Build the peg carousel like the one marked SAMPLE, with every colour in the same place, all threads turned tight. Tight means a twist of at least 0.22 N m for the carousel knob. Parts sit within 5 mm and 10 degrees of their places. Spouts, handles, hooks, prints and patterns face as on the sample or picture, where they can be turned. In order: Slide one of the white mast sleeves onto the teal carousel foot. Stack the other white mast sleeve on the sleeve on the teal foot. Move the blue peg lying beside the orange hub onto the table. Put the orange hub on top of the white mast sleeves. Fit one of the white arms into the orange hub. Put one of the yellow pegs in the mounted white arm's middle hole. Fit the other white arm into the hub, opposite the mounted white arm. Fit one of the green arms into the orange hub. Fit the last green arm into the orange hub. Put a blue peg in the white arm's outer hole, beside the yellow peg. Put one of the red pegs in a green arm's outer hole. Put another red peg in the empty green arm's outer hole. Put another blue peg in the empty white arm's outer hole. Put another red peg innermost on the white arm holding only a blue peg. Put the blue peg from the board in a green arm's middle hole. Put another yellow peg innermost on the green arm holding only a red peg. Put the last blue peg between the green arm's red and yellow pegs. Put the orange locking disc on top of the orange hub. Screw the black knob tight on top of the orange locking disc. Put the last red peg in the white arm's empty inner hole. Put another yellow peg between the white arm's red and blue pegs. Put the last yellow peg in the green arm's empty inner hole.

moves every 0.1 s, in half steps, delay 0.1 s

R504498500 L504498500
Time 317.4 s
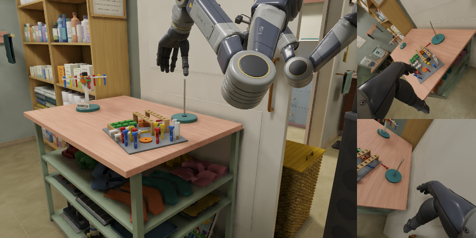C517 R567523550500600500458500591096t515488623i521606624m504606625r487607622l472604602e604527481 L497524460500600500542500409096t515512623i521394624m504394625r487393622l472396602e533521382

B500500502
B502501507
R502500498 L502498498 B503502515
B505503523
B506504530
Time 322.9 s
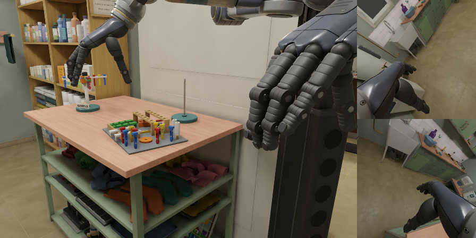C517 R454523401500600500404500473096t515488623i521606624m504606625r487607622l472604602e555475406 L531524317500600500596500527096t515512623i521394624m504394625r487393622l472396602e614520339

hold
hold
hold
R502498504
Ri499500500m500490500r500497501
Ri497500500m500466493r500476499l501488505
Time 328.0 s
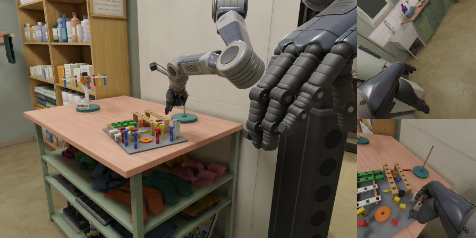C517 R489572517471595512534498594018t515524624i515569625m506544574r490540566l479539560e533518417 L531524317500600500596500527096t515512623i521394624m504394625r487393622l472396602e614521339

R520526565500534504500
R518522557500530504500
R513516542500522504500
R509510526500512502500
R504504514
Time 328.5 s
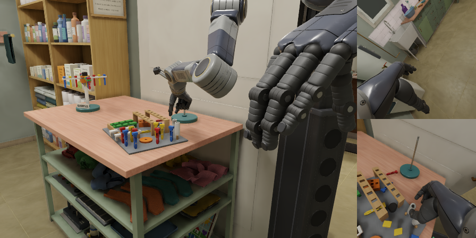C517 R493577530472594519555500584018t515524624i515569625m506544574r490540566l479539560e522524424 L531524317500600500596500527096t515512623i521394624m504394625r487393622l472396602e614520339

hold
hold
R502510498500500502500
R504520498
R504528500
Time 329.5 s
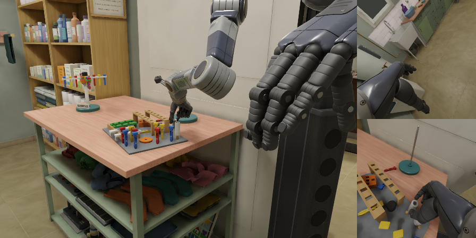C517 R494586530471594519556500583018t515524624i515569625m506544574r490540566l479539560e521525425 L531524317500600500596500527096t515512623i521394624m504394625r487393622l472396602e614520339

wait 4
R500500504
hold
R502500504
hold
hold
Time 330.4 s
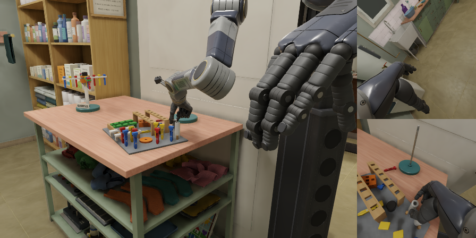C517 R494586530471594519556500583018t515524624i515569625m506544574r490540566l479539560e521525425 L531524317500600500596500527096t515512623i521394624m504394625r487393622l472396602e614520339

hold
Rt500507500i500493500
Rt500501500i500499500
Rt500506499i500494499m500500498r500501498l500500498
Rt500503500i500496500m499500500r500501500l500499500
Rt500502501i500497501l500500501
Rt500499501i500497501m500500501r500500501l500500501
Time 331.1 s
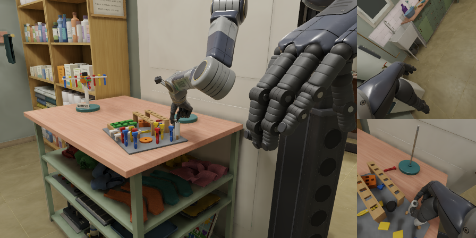C517 R494586530471594520556500583009t515530624i515564625m506543574r490541566l479539559e521525425 L531524317500600500596500527096t515512623i521394624m504394625r487393622l472396602e614520339

Rt500501500i500498499
Rt500509498i501491497m500500497r500500497l501500497
R502492502t500510497
R502478502m500500497r500500497
R503464518t501508498m500500497r500500497l501500497e498508508
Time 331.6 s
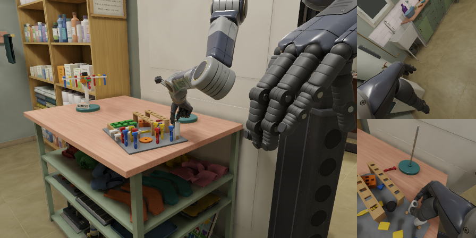C517 R494585530471594520556500583007t515530624i515561625m506544572r490541564l479539558e521525425 L531524317500600500596500527096t515512623i521394624m504394625r487393622l472396602e614520339

R507452544498504500500i501492498m500500497e485526531
R512440566498508500500m500500497r500500497l500500498e472538551
R514434576500508500500m500500497r500500497l500500498e466544565
R515432580500508500500
R515432580500508500500m500500497r499501497l500501498
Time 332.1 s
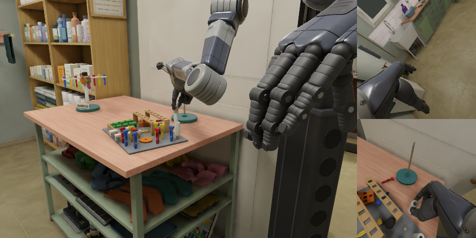C517 R496571542472594520560500580007t515530624i515561625m506544568r491540560l479539554e516532435 L531524317500600500596500527096t515512623i521394624m504394625r487393622l472396602e614520340

R515432578500508502500
R514436574500508502500m500500497l500501499e457524597
R514438574500508500500
R514436576500508500500m500501498r500501499l500501499e429484592
R515432580502508500500
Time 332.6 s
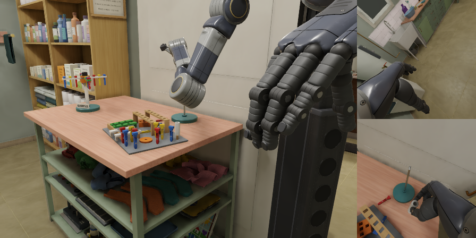C517 R501551565475594522566501575007t515530624i515561625m506544563r490541557l478541552e499538467 L531524317500600500596500527096t515512623i521394624m504394625r487393622l472396602e614520339

R517430580502508500500
R517428580502510502500
R517430580502510502500
R517434578502508500500
R516444574502508500500
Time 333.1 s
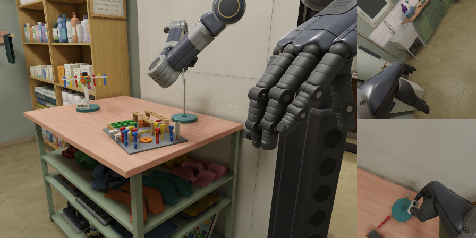C517 R504532586476594524572501569008t515530624i515561625m506545562r490542556l478541551e482523493 L531524317500600500596500527096t515512623i521394624m504394625r487393622l472396602e614520339

R516466560502508500500
R509498534
R504518512
R502514500
hold
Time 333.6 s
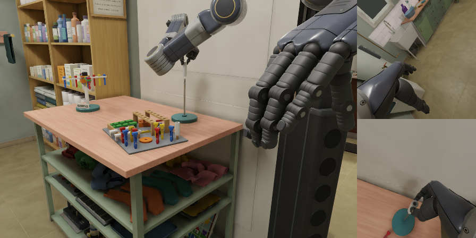C517 R507529597478594525575500566008t515531624i515561625m506545562r490542556l478541551e481519500 L531523317500600500596500527096t515512623i521394624m504394625r487393622l472396602e614520339

hold
R502500500
hold
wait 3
R504506498
R506512498
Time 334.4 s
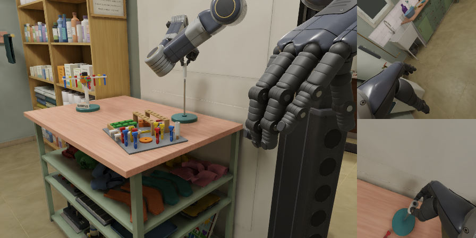C517 R507529597477594525575500566008t515530624i515561625m506545562r490542556l478541551e481520500 L531524317500600500596500527096t515512623i521394624m504394625r487393622l472396602e614520339

R504516498
R502522500
R502540500
R502558500
R502574500
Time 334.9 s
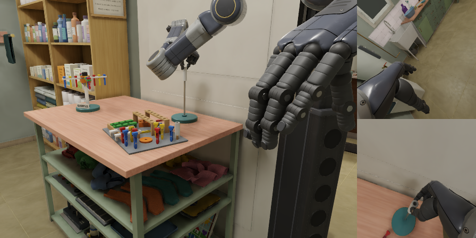C517 R507537596477594525575500566008t515530624i515561625m506545562r490542556l478541551e485525496 L531524317500600500596500527096t515512623i521394624m504394625r487393622l472396602e614520339

R502584500e523534473
R504588500
R502588500
R502588500
R502586500
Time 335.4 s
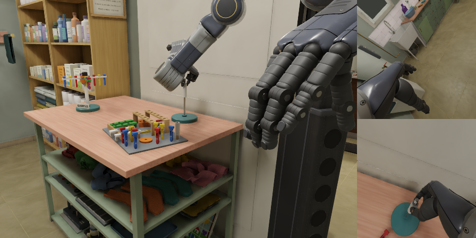C517 R507561596477594525575500566008t516530624i515561625m506545562r490542556l478541551e492534489 L531523317500600500596500527096t515512623i521394624m504394625r487393622l472396602e614520339

R502582500
R502574498
R502552498
R502532500
R502516500
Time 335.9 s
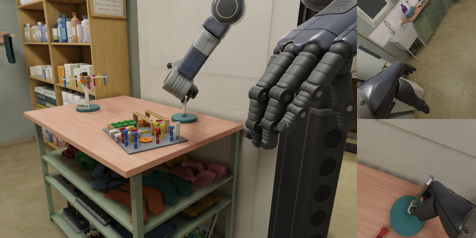C517 R507580596477594526575500566008t516531624i515561625m506545562r490542556l478541551e498539487 L531523317500600500596500527096t515512623i521394624m504394625r487393622l472396602e614520339

hold
hold
R502486500
R502472500
R502458500
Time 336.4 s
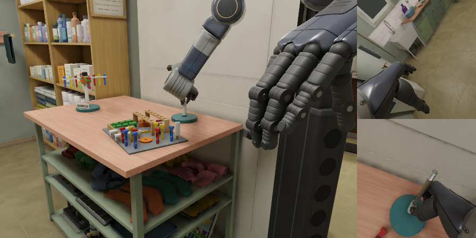C517 R507579596477594525575500566008t516531624i515561625m506545562r490542556l478541551e498538487 L531523317500600500596500527096t515512623i521394624m504394625r487393622l472396602e614521339

R502450500e480484507
R502446500
R502448500
R502448500
R502448500
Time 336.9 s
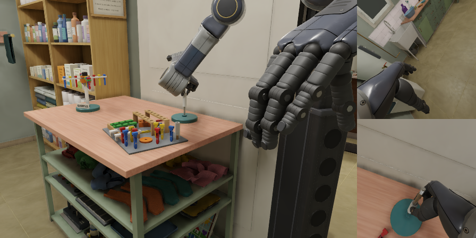C517 R507566596478594525575500566008t516531624i515561625m506545562r490542556l478541551e493534489 L531524317500600500596500527096t515512623i521394624m504394625r487393622l472396602e614520339

R502448500t499508498r500501499l500501500
R502448500
R504448500
R504448500
R502448500
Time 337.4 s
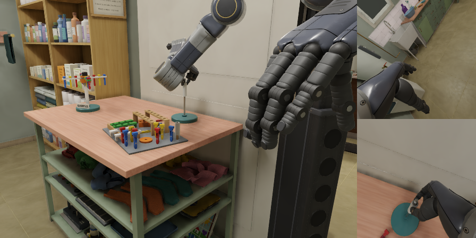C517 R507552596477594526575500566008t515531624i515561625m506545562r490543556l478542551e488530493 L531523317500600500596500527096t515512623i521394624m504394625r487393622l472396602e614520339

R504448500
R504450500
R502450500
R502448500
R502450500
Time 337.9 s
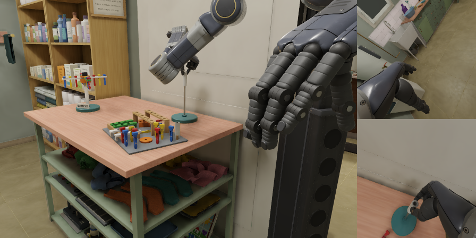C517 R507538596478594525575500566008t515531624i515561625m506545562r490543556l478542551e484524497 L531524317500600500596500527096t515512623i521394624m504394625r487393622l472396602e614520339

R502458500e482472515
R502466502
R502482500
hold
hold
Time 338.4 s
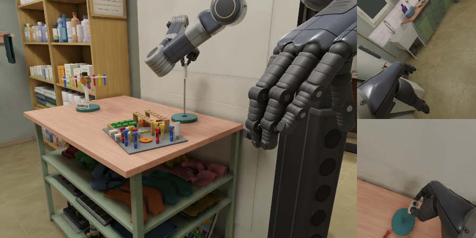C517 R507529596478594525575500566008t515531624i515561625m506545562r490543556l478542551e481519500 L531524317500600500596500527096t515512623i521394624m504394625r487393622l472396602e614520339

hold
R502504502500500502500
R500510504
R502516502500500502500
R502522500
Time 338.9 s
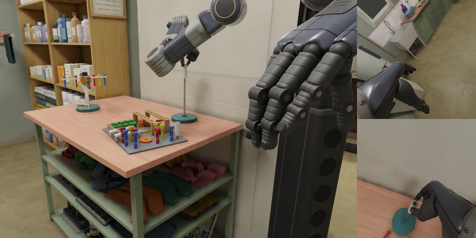C517 R507531597477594526575501566008t515531624i515561625m506545562r490543556l478542551e482520499 L531524317500600500596500527096t515512623i521394624m504394625r487393622l472396602e614520339

R502538500
R502558500
R502576500
R500584500
R502588500
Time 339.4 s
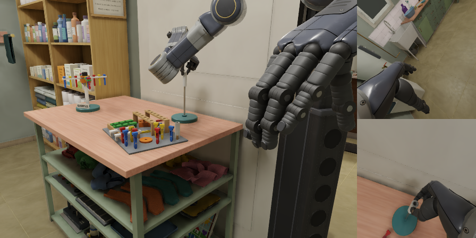C517 R507546597476594525575501566008t515531624i515561625m506545562r490543556l478542551e487529494 L531524317500600500596500527096t515512623i521394624m504394625r487393622l472396602e614520339

R502588500
R502588500
R502586500e525522481
R502582500t501508498i501493498
R500574500
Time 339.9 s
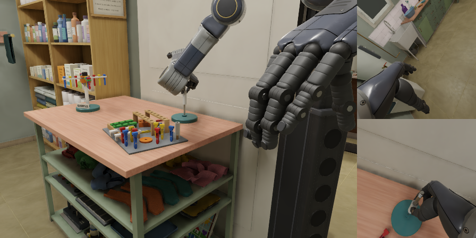C517 R507570597476594525575501566008t515531624i515561625m506545562r490543556l478542551e495536488 L531523317500600500596500527096t515512623i521394624m504394625r487393622l472396602e614520339

R502554500
R502532500
R502514500
hold
R502500500
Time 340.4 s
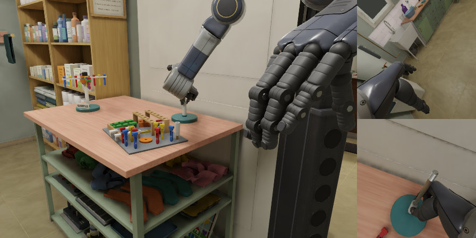C517 R507581597476594526575501566008t515531624i515561625m506545562r490543556l478542551e498538487 L531524317500600500596500527096t515512623i521394624m504394625r487393622l472396602e614520339

hold
Rt501506499i501495499
Rt500502500i500498500
Rt500499500i500501500
Rt500498500i500502500
Rt500497500i500503500
Rt500496500i500504500
Rt500496500i500505500m500499505r500498504l501498503
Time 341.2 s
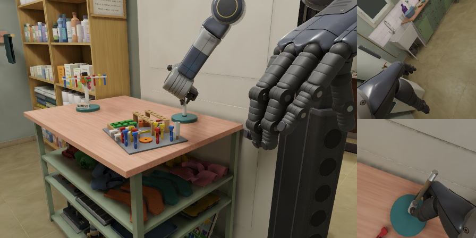C517 R507581597476594525575501566012t515528624i515565626m506545562r490543556l478542551e498538487 L531524317500600500596500527096t515512623i521394624m504394625r487393622l472396602e614520339

Rm500499504r500499504l500499503
Rm500500506r500498507l500499504
Rm500500503l500499502
R502498500m500498505r500500503l500500502
R504486498m500499504r500500502l501498503
